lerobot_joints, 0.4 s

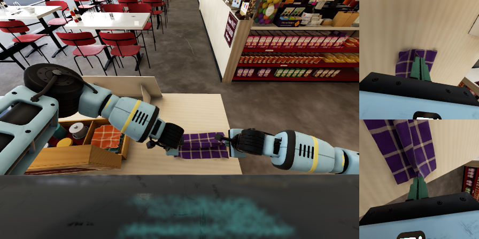R joints 58 54 -80 124 30 -74 -14, 403 -231 63, 45 0 -89, 89 -3 45, 2. L joints 99 10 -124 107 -125 64 21, 400 27 63, 35 0 -94, 94 -1 35, 2. Torso joints 506. Base. Head 0 52. Camera 105 0 625, 62 0 -78, 0 -100 0
{"right_j1.pos": 58.1, "right_j2.pos": 54.4, "right_j3.pos": -80.4, "right_j4.pos": 123.7, "right_j5.pos": 29.6, "right_j6.pos": -74.2, "right_j7.pos": -13.7, "right_grip.pos": 2, "left_j1.pos": 99.3, "left_j2.pos": 10.0, "left_j3.pos": -123.7, "left_j4.pos": 107.0, "left_j5.pos": -125.0, "left_j6.pos": 64.0, "left_j7.pos": 21.1, "left_grip.pos": 1, "t1.pos": 505.9, "forward.pos": 0.0, "left.pos": 0.0, "turn_left.pos": 0.0, "pan.pos": -0.1, "tilt.pos": 51.5}

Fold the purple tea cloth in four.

{"right_j1.pos": 52.8, "right_j2.pos": 54.8, "right_j3.pos": -82.6, "right_j4.pos": 124.8, "right_j5.pos": 19.7, "right_j6.pos": -72.5, "right_j7.pos": -9.3, "right_grip.pos": 0, "left_j1.pos": 95.4, "left_j2.pos": 8.8, "left_j3.pos": -125.8, "left_j4.pos": 108.5, "left_j5.pos": -132.1, "left_j6.pos": 66.2, "left_j7.pos": 27.2, "left_grip.pos": 1, "t1.pos": 506.3, "forward.pos": 0.0, "left.pos": 0.1, "turn_left.pos": 0.0, "pan.pos": -0.3, "tilt.pos": 51.5}
